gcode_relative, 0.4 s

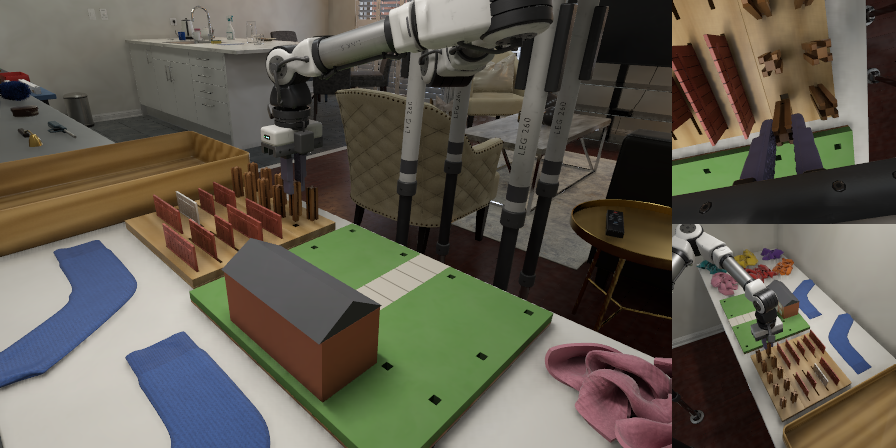R 608 -108 107, 0 -1 -100, -100 9 0, 17. Base. Camera 1141 483 406, -67 -60 -43, -67 74 0

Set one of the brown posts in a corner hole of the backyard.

G91 G1 X30.7 Y63.7 Z28.7 A0.0 B0.0 C0.0 S0.0
